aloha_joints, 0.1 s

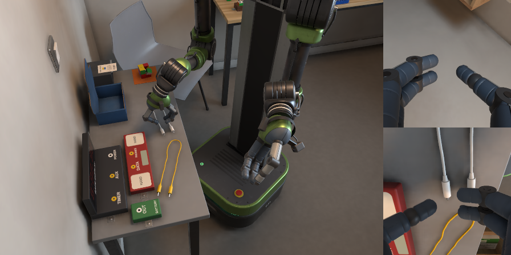R joints -25 -14 128 -28 -84 -134, 401 -118 52, 3 5 -100, -92 40 0, 22, tips 0 -20 129, 12 19 131, -12 19 131. L joints 21 0 144 -19 -50 -138, 542 406 363, 85 20 -49, 26 65 71, 23, tips 0 20 145, 12 -19 147, -12 -19 147. Torso joints 541. Base. Camera 929 609 979, -47 -49 -73, -71 70 -2
[0.359, -0.003, 2.512, -0.329, -0.875, -2.416, 0.18, 0.000, 0.020, 0.145, 0.012, -0.019, 0.147, -0.012, -0.019, 0.147, -0.445, -0.240, 2.229, -0.480, -1.460, -2.341, 0.18, 0.000, -0.020, 0.129, 0.012, 0.019, 0.131, -0.012, 0.019, 0.131, 0.541, 0.000, 0.000, 0.000]

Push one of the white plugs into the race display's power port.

[0.358, -0.005, 2.511, -0.330, -0.873, -2.415, 0.18, 0.000, 0.020, 0.145, 0.012, -0.019, 0.146, -0.012, -0.019, 0.146, -0.441, -0.244, 2.203, -0.480, -1.432, -2.330, 0.16, 0.000, -0.018, 0.130, 0.012, 0.017, 0.131, -0.012, 0.017, 0.131, 0.542, 0.000, 0.000, 0.000]
